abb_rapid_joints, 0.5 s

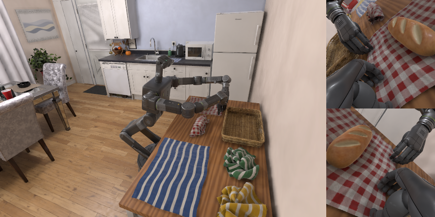R joints 95 8 -80 60 105 -67 -42, 576 79 875, 2 0 -100, 1 100 0, 45, tips 15 16 124, 21 76 125, 4 76 125, -12 75 122, -27 76 109. L joints 88 44 -64 62 110 -90 -73, 582 276 875, 3 -1 -100, 1 100 -1, 49, tips 16 -12 125, 21 -77 125, 4 -76 126, -12 -75 122, -27 -80 110. Torso joints 185. Base. Camera 674 -1343 1674, -36 80 -48, 92 38 -6
T_ROB_R: MoveAbsJ [95.4,7.9,-79.6,59.8,105.0,-67.2,-42.2], vmax, fine, tool0;
T_ROB_R: g_MoveTo 45.0;
T_ROB_R: Set_thumb [14.6,15.9,124.2];
T_ROB_R: Set_index [21.1,76.0,125.3];
T_ROB_R: Set_middle [4.1,75.7,125.2];
T_ROB_R: Set_ring [-12.4,74.6,121.9];
T_ROB_R: Set_little [-27.3,76.2,109.1];
T_ROB_L: MoveAbsJ [87.6,43.9,-64.0,62.2,109.8,-89.7,-72.7], vmax, fine, tool0;
T_ROB_L: g_MoveTo 49.2;
T_ROB_L: Set_thumb [15.6,-12.3,124.6];
T_ROB_L: Set_index [21.2,-76.8,125.4];
T_ROB_L: Set_middle [4.0,-76.3,125.6];
T_ROB_L: Set_ring [-12.4,-74.9,121.8];
T_ROB_L: Set_little [-27.4,-79.5,109.6];
Set_torso [184.8];
Set_base [0.0,0.0,0.0];

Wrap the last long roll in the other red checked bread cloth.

T_ROB_R: MoveAbsJ [95.2,7.9,-79.9,59.6,104.6,-67.3,-42.3], vmax, fine, tool0;
T_ROB_R: g_MoveTo 22.9;
T_ROB_R: Set_thumb [14.7,23.4,124.3];
T_ROB_R: Set_index [21.1,70.1,125.5];
T_ROB_R: Set_middle [4.0,70.3,125.6];
T_ROB_R: Set_ring [-12.4,62.8,121.9];
T_ROB_R: Set_little [-27.2,66.5,109.1];
T_ROB_L: MoveAbsJ [87.0,43.9,-64.0,61.8,110.1,-89.5,-73.3], vmax, fine, tool0;
T_ROB_L: g_MoveTo 32.8;
T_ROB_L: Set_thumb [14.6,-12.4,124.5];
T_ROB_L: Set_index [21.2,-69.3,125.6];
T_ROB_L: Set_middle [4.0,-70.5,125.5];
T_ROB_L: Set_ring [-12.4,-64.7,121.8];
T_ROB_L: Set_little [-27.5,-73.8,109.6];
